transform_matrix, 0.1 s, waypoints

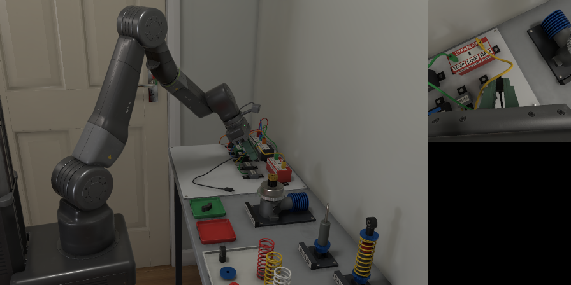R 609 149 927, 46 -25 -85, -48 -88 0, 13. Base. Camera 68 -1015 1503, 30 87 -39, 95 -32 2
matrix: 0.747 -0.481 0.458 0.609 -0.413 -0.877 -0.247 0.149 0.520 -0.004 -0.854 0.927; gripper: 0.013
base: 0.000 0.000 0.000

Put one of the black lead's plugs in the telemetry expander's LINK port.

matrix: 0.744 -0.563 0.360 0.616 -0.507 -0.826 -0.244 0.152 0.435 -0.001 -0.900 0.932; gripper: 0.000
base: 0.000 -0.001 0.000
